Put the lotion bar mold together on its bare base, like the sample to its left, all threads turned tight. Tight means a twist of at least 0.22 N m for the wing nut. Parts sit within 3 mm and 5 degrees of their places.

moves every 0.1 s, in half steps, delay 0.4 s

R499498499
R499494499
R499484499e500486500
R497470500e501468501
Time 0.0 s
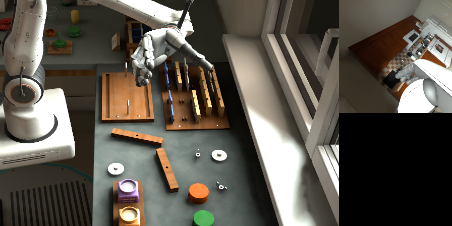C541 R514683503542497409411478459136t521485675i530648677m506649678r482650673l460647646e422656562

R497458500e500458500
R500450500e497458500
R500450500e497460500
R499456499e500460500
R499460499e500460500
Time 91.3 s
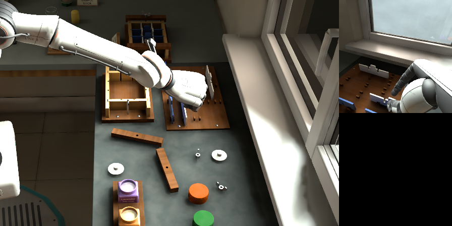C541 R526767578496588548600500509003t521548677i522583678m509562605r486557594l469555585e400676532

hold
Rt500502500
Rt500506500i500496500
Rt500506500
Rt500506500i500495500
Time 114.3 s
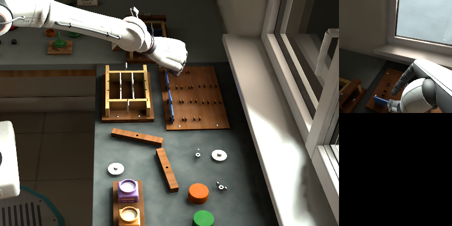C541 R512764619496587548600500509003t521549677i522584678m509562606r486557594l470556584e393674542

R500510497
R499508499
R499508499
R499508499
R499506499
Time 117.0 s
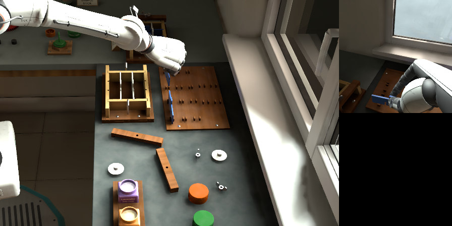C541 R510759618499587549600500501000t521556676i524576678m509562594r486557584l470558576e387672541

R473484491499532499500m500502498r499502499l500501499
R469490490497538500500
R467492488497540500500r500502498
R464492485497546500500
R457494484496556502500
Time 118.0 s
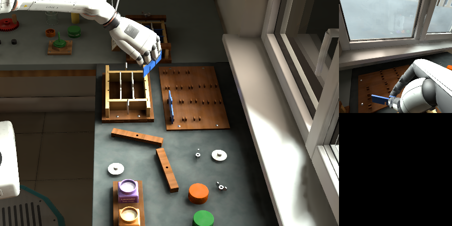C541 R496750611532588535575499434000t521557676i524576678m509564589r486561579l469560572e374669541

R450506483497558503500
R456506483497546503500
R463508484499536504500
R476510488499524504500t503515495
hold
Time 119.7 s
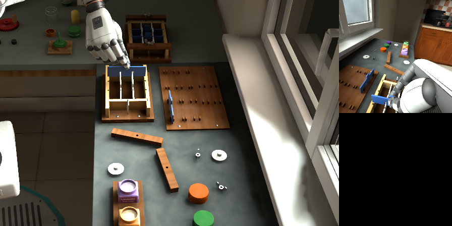C541 R476752602545589497499497400000t522556676i524576678m509564589r486561579l469560572e383675557

R500504497501504501500
R500510497503506503500
R501512499
R499512499
R497510497
R497508497t504515495
R500506497
R501506499
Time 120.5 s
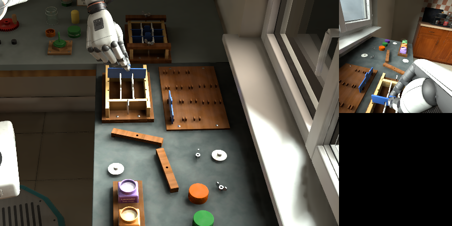C541 R476755602543590497496498400000t522556676i524576678m509564589r486561579l469560572e384675558

R503504497
R503502497501500499500
R500502497501500496500
R496502499501500496500
R494502497501500496500
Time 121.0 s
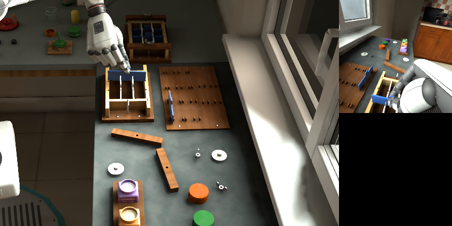C541 R476757602543590497496498400000t522556676i524576678m509564589r486561579l469560572e384676558

R494502497501500496500
R494500497500500497500
hold
hold
hold
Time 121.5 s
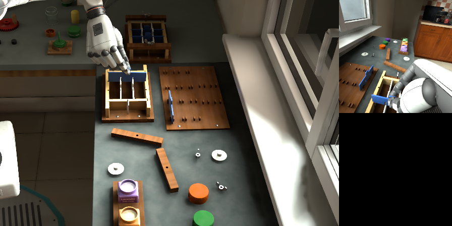C541 R476758602546589498496499400000t522556676i524576678m509564589r486561579l469560572e383675558

R499500499
hold
hold
hold
R500508497
R500518497
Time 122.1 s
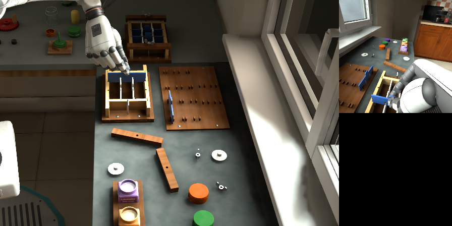C541 R475759602547588497496499400000t522556676i524576678m509564589r486561579l469560572e383675558

R500522497
R499520499
R497520497
R497518497
R499514499
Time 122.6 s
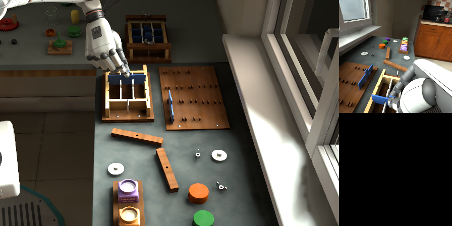C541 R476762602547588497496499400000t522556676i524576678m509564589r486561579l469560572e384676559

R499510499
R500504497
hold
hold
hold
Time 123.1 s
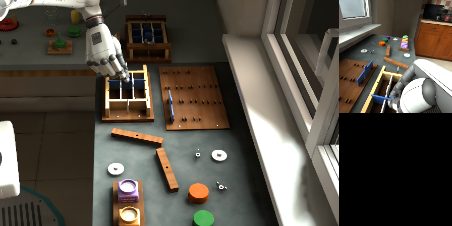C541 R475767602547588497496499400000t522556676i524576678m509564589r486561579l469560572e385676560

hold
Rt503512496i501489496
Rt501504499i500496499
Rt500499500i500501500
Rt500498500
Rt500498500i500501500
Rt501498500i500502500
Rt500495500i499506500m500499502r500499502l500499502
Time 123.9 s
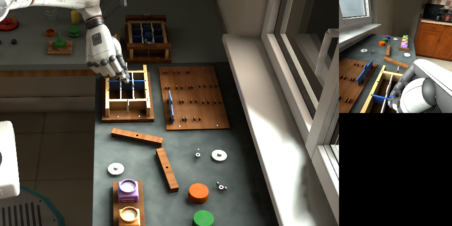C541 R475767602547588497496499400000t522556676i524577679m509564589r486561579l469560572e385676560

Rm500501505
Ri499505500m500500507r500497509l501497507
Ri499502500m500496508r500498506l502496506
R499496499m500498509l501498507
R499482499r500498505l501499505
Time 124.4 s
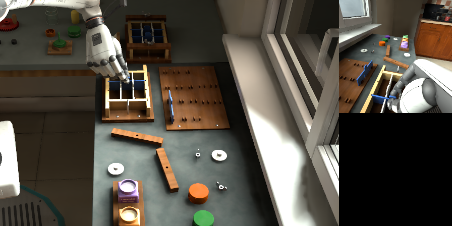C541 R475767602547588497496499400001t522550676i523582678m509564592r486560581l468559573e385676560

R504466496500498500500m500502505l500501504
R519462485500486508500m500500503r500499504l501500503
R537466472499470518500r500500503
R550476465498456526500r500501502
R553488465494448530500r500501502
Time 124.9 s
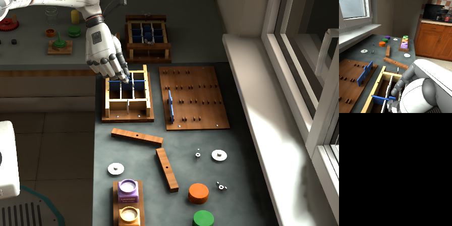C541 R476763602546589498498499400003t522549676i522584678m509562604r486556591l469556583e384676559

R553494467491444530500
R550496470488444530500
R547496473484442529500
R546498478481442526500
R543498480477442522500
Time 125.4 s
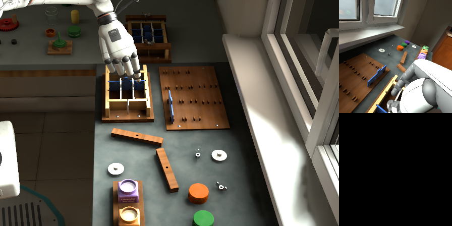C541 R487759595522597508538499407003t522549676i522584678m509562605r486557594l470555584e384673549

R542498482474442519500
R542500482472442518500
R540502480472444515500
R540504480471444511500
R542504479469444507500
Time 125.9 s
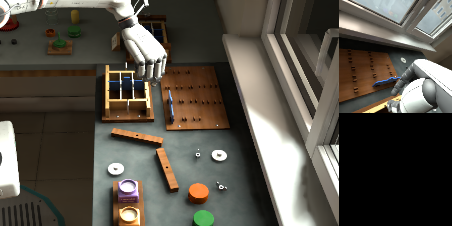C541 R499759588495600492581500441003t522549676i522584678m509562605r486557594l470555584e390674549

R539508479472448504500
R535512481475456501500
R526516484482466499500
R518520490486476498500
R508514494494488497500
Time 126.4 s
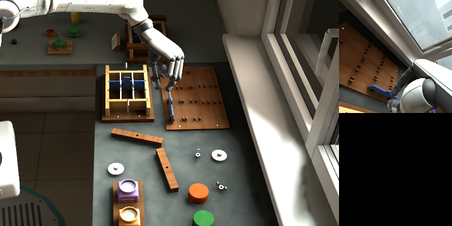C541 R511760581497591459600501494003t522549676i522584678m509562605r486557594l470555584e395677550

hold
hold
hold
hold
hold
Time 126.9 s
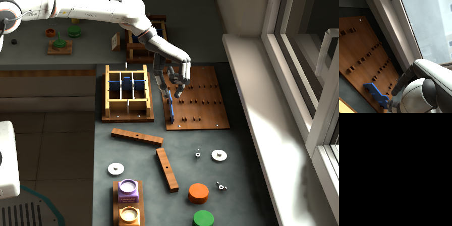C541 R515763578504587452600500509003t522549676i522584678m509562605r486557594l470555584e396677549

R499502499
R499508499
R499510499
R499510499
R499510499
R500510500
R500508500
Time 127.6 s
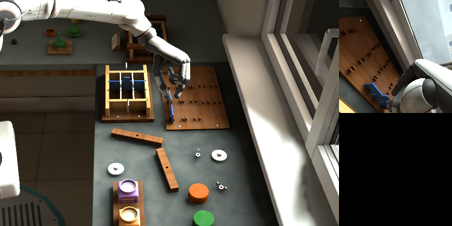C541 R515765579504588452600500508003t522549676i522584678m509562605r486557594l470555584e396677550

R499508499
R497508497
R499506499
hold
hold
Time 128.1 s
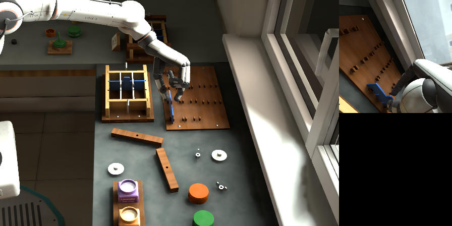C541 R515768579504588452600500508003t522549676i522584678m509562605r486557594l470555584e397677550

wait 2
Rt500501500i500498500
Rt500504500i501495500
hold
Rt500504500i501495500
Rt500503500i500495500
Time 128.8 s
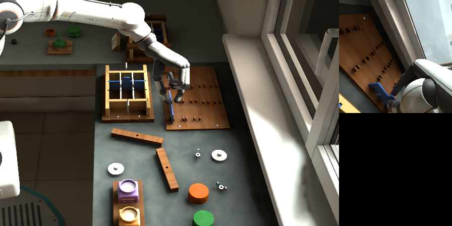C541 R515769579504588452600500508002t522549676i522584678m509562605r486557594l470555584e397678550

Rt500503500i500495500
Rt499504500i500496500
Rt500504499i501495498r500500499
Rt501510496i502489495m500500496r500500496l500501497
Rt502515494i503483493l501500496
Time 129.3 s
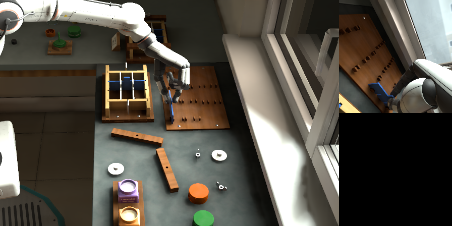C541 R515769579504588452600500508000t522554677i523577679m509562605r486557594l470555584e397678550

R499496499i503484494m500500495r500500496l501501496
R499484499m500500495r500500496l501501496
R497466497r500500496
R490446499500492500500m500500496r500501496l500501497
R480434503500482500500m500500496r500501496l500501497
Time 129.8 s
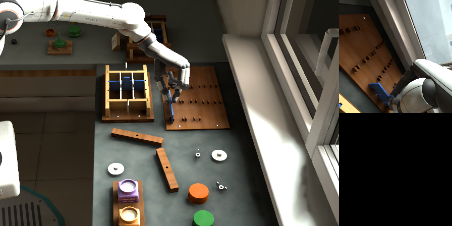C541 R515768579504588452600500508000t522556676i524575678m509562600r486557589l470556580e397678550

R465436508500464497500
R451450508498446496500m500500496r499501496l500501497
R444466510501440496500m500500496l500501497
R442478509503438497500
R451490506503446497500m500502498r500502498l500501498
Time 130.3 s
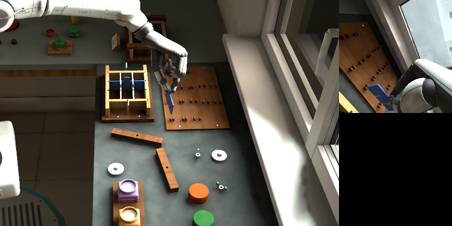C541 R512755580512587453597499524000t521556676i524575678m509562594r486558584l470558576e387673545

R460496504503456497500
R466498504503462500500
R470498502503466500500m500500499r499502499
R475498501503470500500
R477500501503472500500
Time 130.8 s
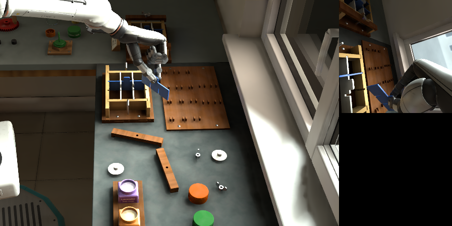C541 R500750583538586466572496569000t521556676i524575678m509564590r486560580l469560572e367668531

R477500501503474500500
R476502502501474501500
R475502501501472501500
R473502502503470500500
R473500502504468501500
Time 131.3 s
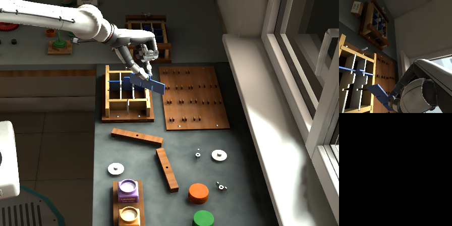C541 R493750585548585479549494587000t521556676i524575678m509564589r485561579l469560572e359667527

R470502502504468501500
R463502504503462500500
R458504507503458500500
R461508507503464503500
R470512505503476503500t503514495
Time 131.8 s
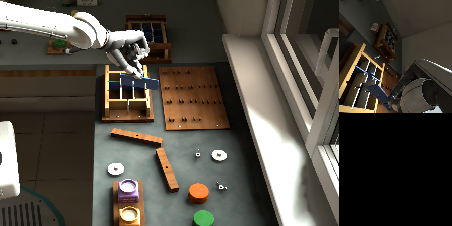C541 R486750587552585495522492597000t521556676i524575678m509564589r485561579l469560572e354668526

R482510502501486501500
hold
hold
R500500500500500503500
hold
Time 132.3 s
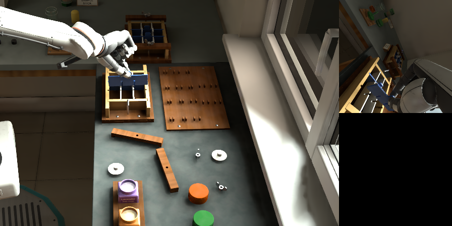C541 R477752589553584511495490599000t522556676i524575678m509564589r485561579l469560572e353668526

hold
R499506499504500501500
R500512500507500501500
R500514500
R499514499
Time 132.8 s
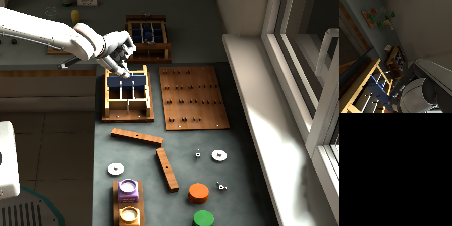C541 R477752590552585511495490599000t522556676i524575678m509564589r485561579l469560572e354668527

R499512499
R500510500
R499508499
R499506499
R496504499
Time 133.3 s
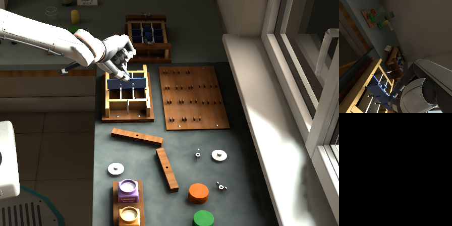C541 R477756590551585514495487599000t522556676i524575678m509564589r485561579l469560572e355668527

hold
R499502499500500503500
R501502499500500506500
R503502500500500506500
R503502500499500504500
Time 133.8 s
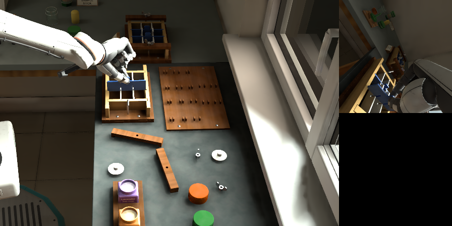C541 R476757590551585514495487599000t522556676i524575678m509564589r485561579l469560572e356668527

R503500500
R503500500
R501500499
hold
hold
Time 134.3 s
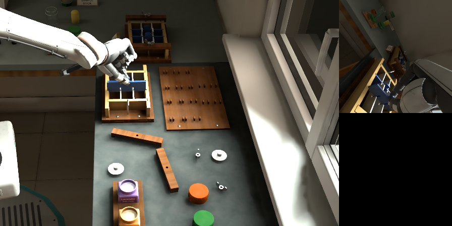C541 R477758590548587513495487599000t522556676i524575678m509564589r485561579l469560572e358667528

R499508499
R499520499
R500524500
R500522500
R499520499
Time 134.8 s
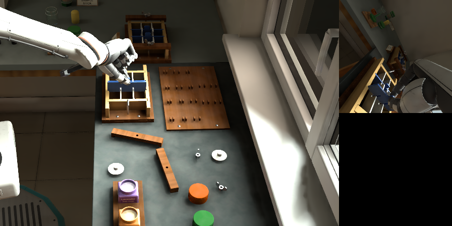C541 R477759590548587513495487599000t522556676i524575678m509564589r485561579l469560572e359667528

R499516499
R499514499t504514495
R499512499
hold
hold
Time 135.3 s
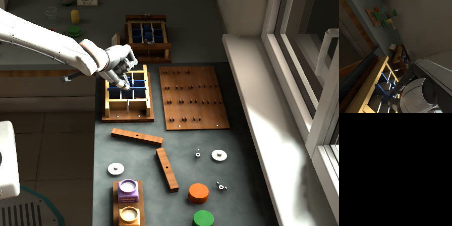C541 R477765590548587513495487599000t522556676i524575678m509564589r485561579l469560572e361667528

hold
hold
hold
R499500501
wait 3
Rt502507498i501492497
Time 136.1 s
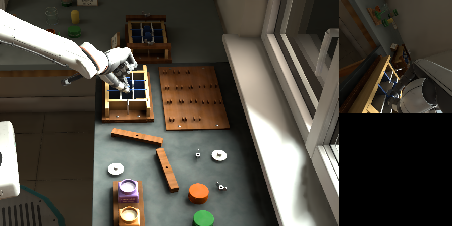C541 R477767590548587513495487599000t522556676i524575678m509564589r485561579l469560572e362667529

Rt500501500i500499500
Rt500499500i500501500
Rt500498500i500502500
Rt501498500
Rt501497500i500503500
Rt500491500i498512500m500499506r500498505l501498504
Rt499485500i498514499l500498504
Rt499488501i498513500m500499511r500497510l501497508
Rt500494501r500499506l500499505
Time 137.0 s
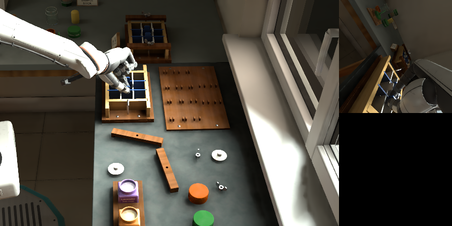C541 R477767590548587513495487599000t522552676i524578678m509564589r485561579l469560572e362667529

Ri499504500m499501506r500500505l500500504
Rm499500503r500500503l501500502
Rm500500503r500500503l501500502
Rm500500503l501500502
R499488499m500500503r500499502l500500502
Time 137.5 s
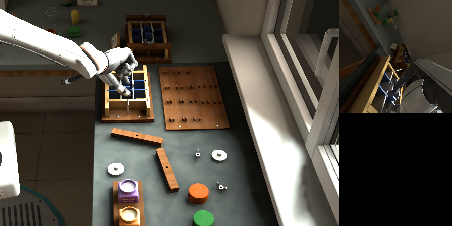C541 R477767590548587513495487599018t521539677i522594678m509562601r486558589l469557580e362667529

R500472497
R503462491500508503500l501499501
R507462481500524508500r500500501l501499501
R508470471500538511500
R508482469499546513500
R509490470500548514500
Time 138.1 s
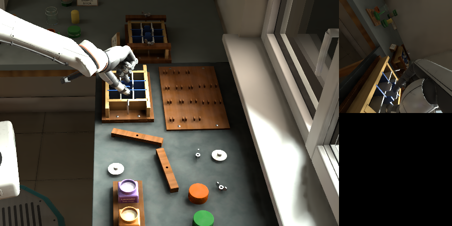C541 R477762589548587512498487599018t521539677i522595678m509562605r486557593l469556584e359667528

R509492473502546513500
R509494476503544511500
R508496477503542508500
R506498479503542508500
R506498479505542510500
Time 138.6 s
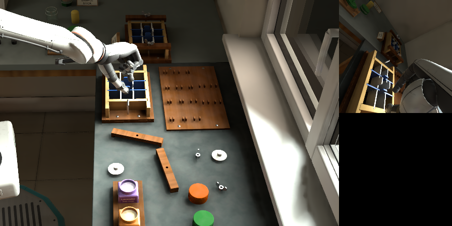C541 R479758581537593496539489591018t521539677i522595678m509562605r486557594l470556584e352668526

R508498480506540508500
R506498479506540508500
R506498479507542507500
R508500477507542507500
R508500477509544508500
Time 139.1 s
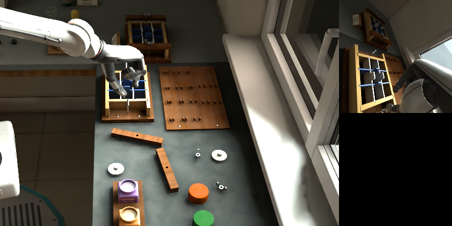C541 R480758575525596489570490571018t521539677i522595678m509562605r486557594l470556584e351668525

R508500474510550507500
R508500471511554505500
R508500469514558505500
R508500466516562504500
R506500464516564501500
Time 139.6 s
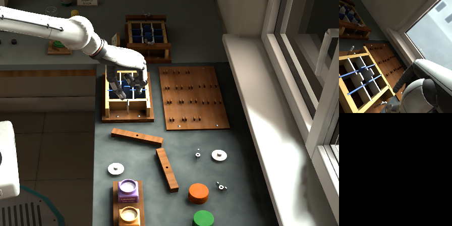C541 R482757570512599490593492537018t521539677i522595678m509562605r486557594l470556584e352668525

R505502466517566500500
R505504466516564498500
R505506466515564495500
R502508466515566493500
R502510466514566491500
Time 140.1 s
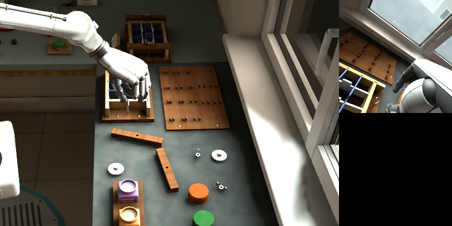C541 R484757562506600501598494479018t521539677i522595678m509562605r486557594l470556584e354668525

R502512469512566490500
R501516470511564488500
R501522470510564487500
R501528473508564486500
R499534477507564484500
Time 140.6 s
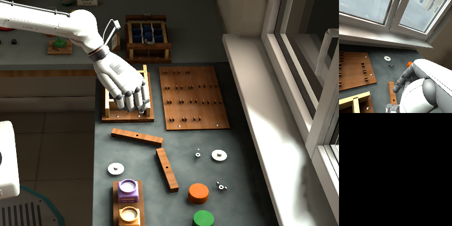C541 R485759553517598511567497426018t521539677i522595678m509562605r486557594l470556584e359667527

R500538483505562486500
R500540489502556486500
R498538493501548487500
R497534497500536492500
R497524500500524494500
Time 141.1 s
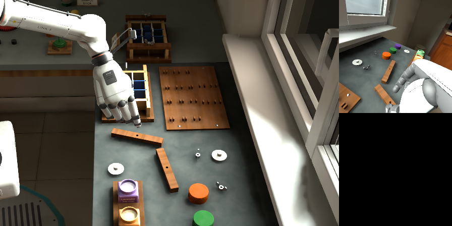C541 R487765546537593504512499401018t521539677i522595678m509562605r486557594l470556584e371668534

R499512499
R499502499500502500500
hold
hold
hold
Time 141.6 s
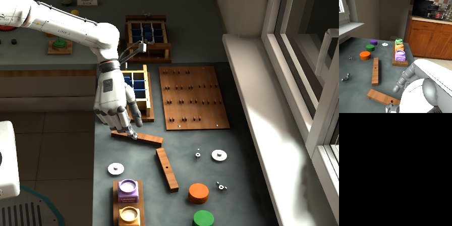C541 R487774544545589489477500403018t521539677i522595678m509562605r486557594l470556584e382671540

R499502499
R499508499
R500510497
R500510497
R499510499501502501500
R499510499
R500510500500500500500
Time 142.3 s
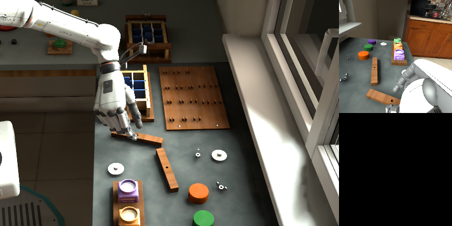C541 R487775544545589489477500403018t521539677i522595678m509562605r486557594l470556584e383671540

R500510500
R499510499
hold
hold
hold
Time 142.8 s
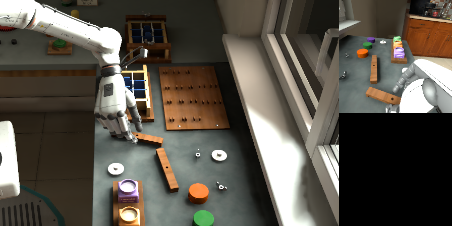C541 R487778544544589489476500403018t521539677i522595678m509562605r486557594l470556584e385671541

Rt500505500i500497501
Rt500506500
Rt500506500i500495500
Rt500505500i501493500
Rt500505500i501493500
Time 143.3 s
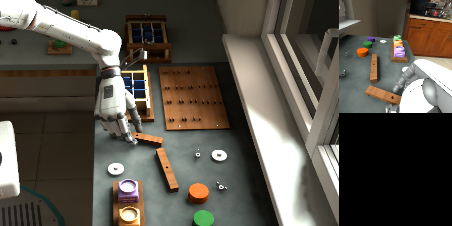C541 R487779544544589489476500403017t522540677i522595678m509562605r486557594l470556584e385671541

Rt499505500i500494500
Rt500507497i500492497m500500499r500500499
Rt501517494i502484494m500500496r500500496l500501497
Rt503525491i504476491m500499495l501501496
Rm500500495r500500496
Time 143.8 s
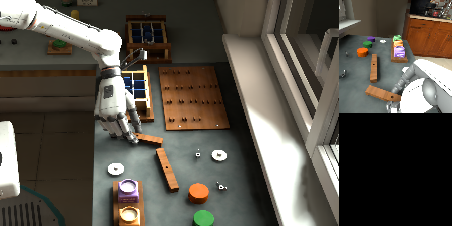C541 R487779544544589489476500403008t521546678i522588679m509562605r486557594l470556584e385671541

R500494500t503525492i504476492m500500495r500500496l501501497
R500480500m500500496r500500496l501501497
R497460503m500500496r500501496l500501497
R496440510500498500500i504476491m500500496r500501496l500501497
R494430527500496500500
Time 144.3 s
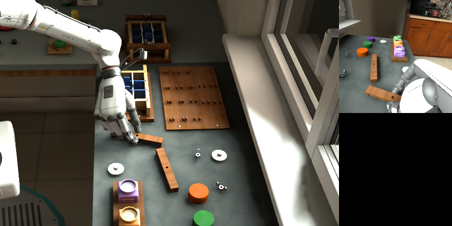C541 R487778544544589489476500403006t521548676i522586678m509563599r486557588l470557579e385671541

R490428554500492500500m500500496r500501496l500501497
R485438582500490500500m500500496r500501496l500501497
R482462604500488500500
R479486615500484500500m500501497r499502498l500500498
R478498619500482500500
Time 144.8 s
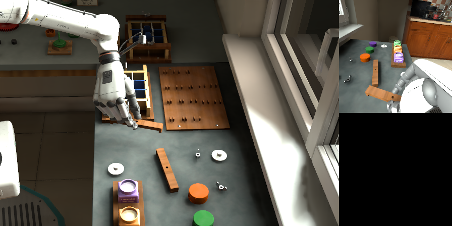C541 R486761553544589492481500402006t521547677i522586678m509563593r486558583l469559575e379670539

R479502618501484499500
R479502618501484499500
R478500619501482501500
R478500617501482501500
R480500611503484500500
